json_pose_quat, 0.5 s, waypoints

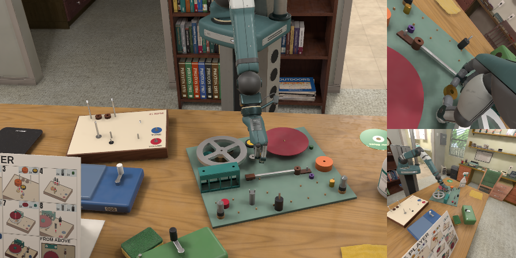R 537 469 35, 0 0 -100, 73 69 0, 10, tips 18 29 106, 18 64 108, 6 44 65. Base. Camera 1478 1065 924, -61 -56 -57, -64 76 -6
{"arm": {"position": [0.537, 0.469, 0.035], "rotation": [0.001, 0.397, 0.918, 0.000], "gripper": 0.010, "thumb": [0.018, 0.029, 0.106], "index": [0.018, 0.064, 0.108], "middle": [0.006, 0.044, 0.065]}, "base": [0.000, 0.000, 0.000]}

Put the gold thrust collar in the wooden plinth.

{"arm": {"position": [0.577, 0.380, 0.073], "rotation": [0.000, 0.462, 0.887, 0.000], "gripper": 0.000, "thumb": [0.018, 0.032, 0.105], "index": [0.019, 0.060, 0.106], "middle": [0.006, 0.045, 0.063]}}
